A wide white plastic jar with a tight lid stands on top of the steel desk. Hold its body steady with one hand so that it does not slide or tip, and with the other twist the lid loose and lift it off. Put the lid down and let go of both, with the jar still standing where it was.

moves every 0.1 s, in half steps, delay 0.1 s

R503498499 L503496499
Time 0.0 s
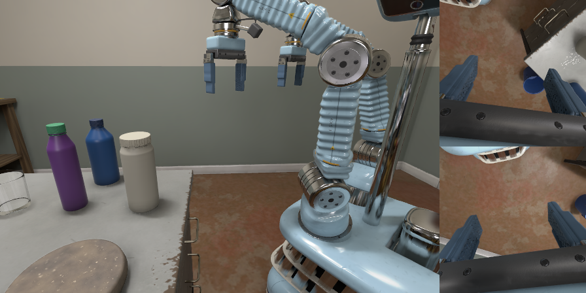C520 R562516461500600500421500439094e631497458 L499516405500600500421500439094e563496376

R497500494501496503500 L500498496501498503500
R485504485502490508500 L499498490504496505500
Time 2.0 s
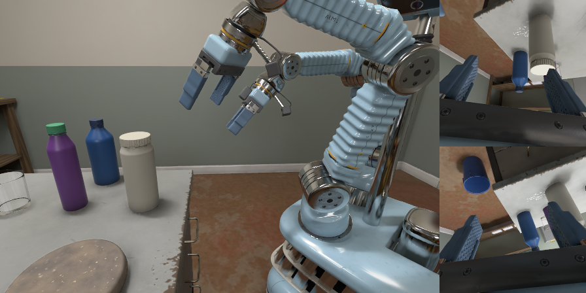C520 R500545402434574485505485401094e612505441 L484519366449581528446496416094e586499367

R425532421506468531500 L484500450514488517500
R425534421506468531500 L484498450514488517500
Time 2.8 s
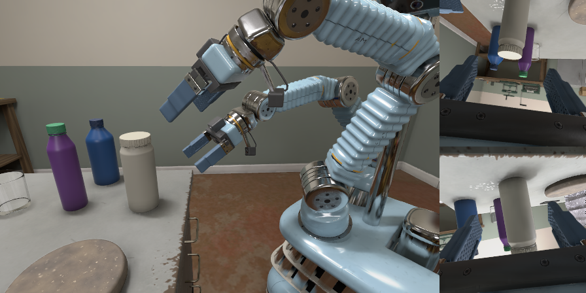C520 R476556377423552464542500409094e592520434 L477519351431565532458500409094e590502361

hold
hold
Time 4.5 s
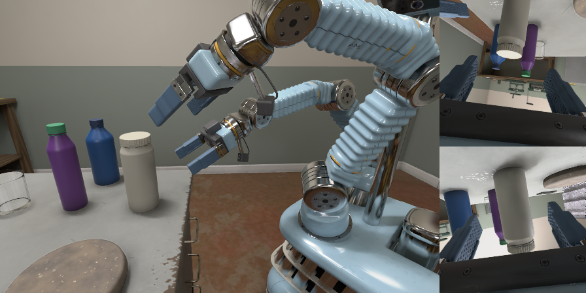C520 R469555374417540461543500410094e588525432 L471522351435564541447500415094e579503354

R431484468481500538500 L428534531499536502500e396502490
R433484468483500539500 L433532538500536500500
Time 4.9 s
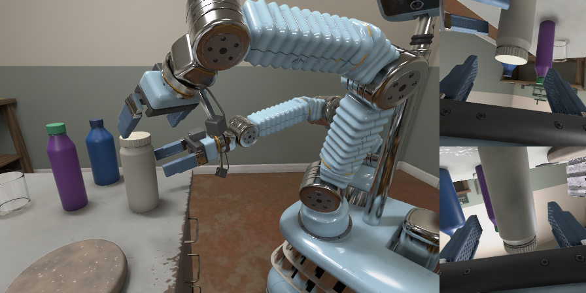C520 R456553368411515457543500410094e580540425 L457529357447564555428500430094e560503354

R461488480489500524500 L454532550499536502500
R476492486 L466526545499528502500
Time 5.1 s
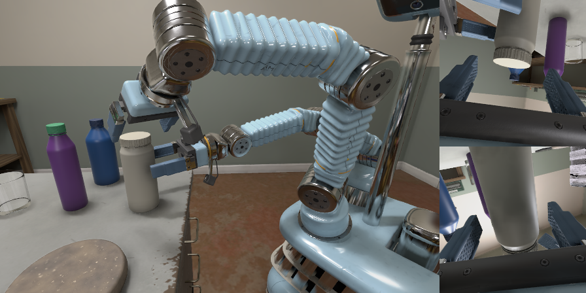C520 R451552366410504457543500410094e576548423 L452533361454564561420501440094e550504358

R487494495 L477516537501520503500e412498588
R496494500499502502500 L487506527
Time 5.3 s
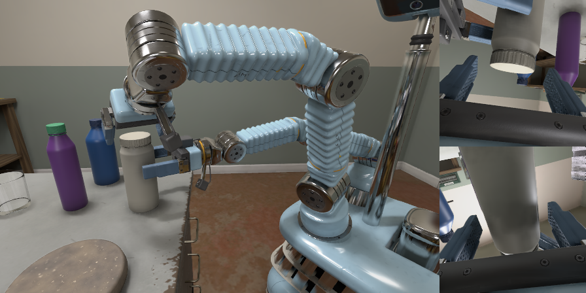C520 R448552365410501457543500410094e575554422 L448535365460564565415500447094e542504365

R499496502 L493500517
L502496508500500500500
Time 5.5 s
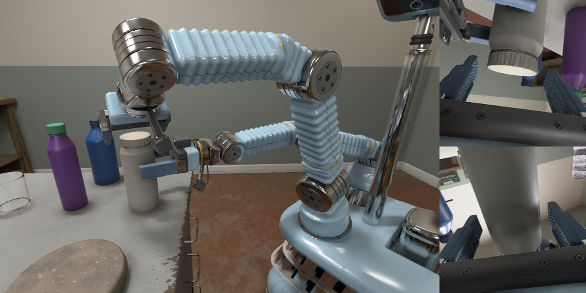C520 R447551365410500457543500410094e574555422 L447536367462564566413500450094e539503368

hold
hold
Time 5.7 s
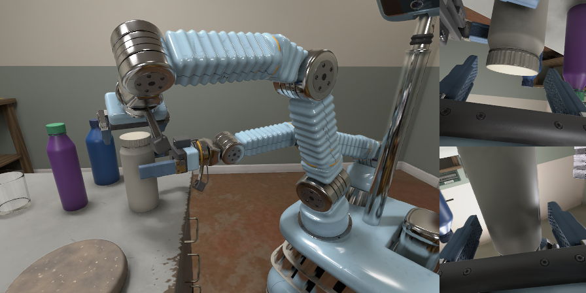C520 R447552364409500458542500409094e574555421 L446536368462564566413500450094e539504369

R504496500499500502467 L504496500500500500460
hold
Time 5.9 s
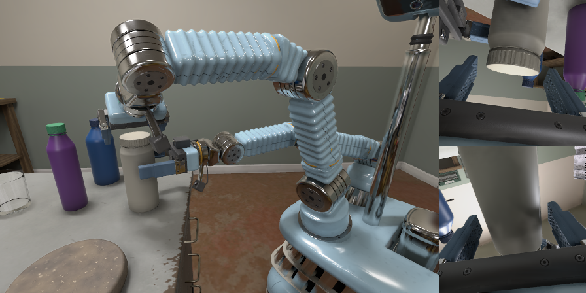C520 R447552365409500458542500409094e574555421 L446536368462564566413500450094e539504369

hold
hold
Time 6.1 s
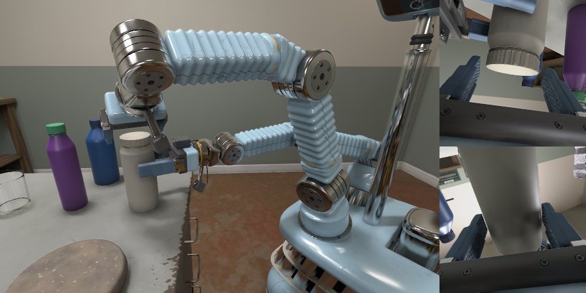C520 R447551365409499458542500409071e574555421 L446536368462564566413500450080e538504370

hold
R503498502500500500500
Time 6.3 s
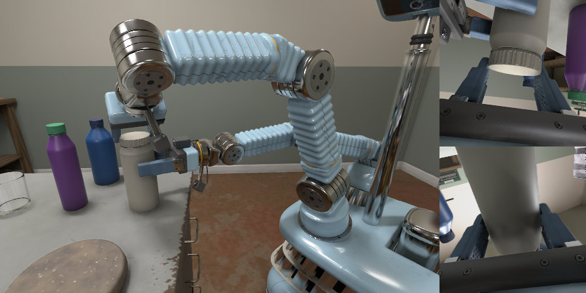C520 R447551364409500458542500409070e574556421 L447536369462564567413500451062e538504370

hold
hold
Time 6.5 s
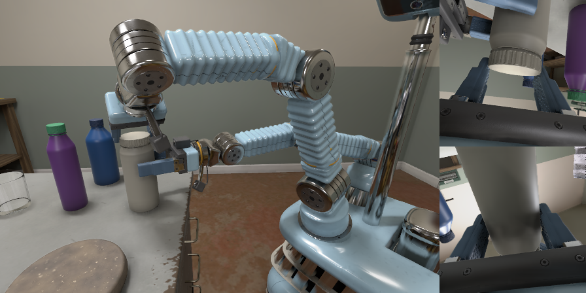C520 R447551364409500457543500409070e574556421 L447536369462564567413500451062e538504370

L504498497500498500490
L504500497500492500500
